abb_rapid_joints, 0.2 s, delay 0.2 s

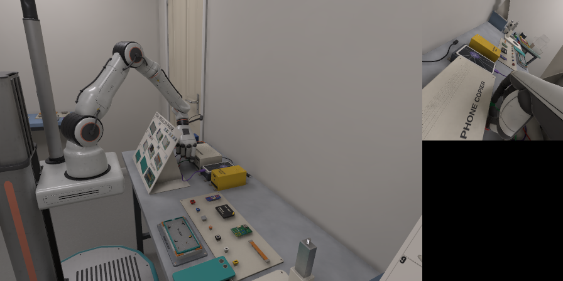R joints -26 34 103 -53 80 120, 544 116 33, 1 4 -100, -15 -99 -4, 1, tips 22 51 155, 25 82 157, 9 64 89, -14 61 80, -31 60 72. Torso joints 490. Base. Camera 96 -1029 590, 42 84 -33, 90 -44 4
MoveAbsJ [-26.4,33.7,103.2,-52.7,80.1,120.2], vmax, fine, tool0;
g_MoveTo 0.7;
Set_thumb [22.2,51.2,154.5];
Set_index [25.5,82.3,156.9];
Set_middle [9.3,64.0,88.6];
Set_ring [-14.3,61.0,79.6];
Set_little [-31.2,59.7,72.2];
Set_torso [489.6];
Set_base [0.0,0.0,0.0];

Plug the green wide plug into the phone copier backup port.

MoveAbsJ [-25.9,34.5,101.5,-52.7,80.6,120.0], vmax, fine, tool0;
g_MoveTo 0.0;
Set_thumb [28.6,73.3,143.0];
Set_index [30.8,59.1,142.5];
Set_middle [9.3,64.0,88.5];
Set_ring [-14.4,61.5,79.4];
Set_little [-30.3,59.2,72.4];
Set_base [0.2,0.0,0.0];
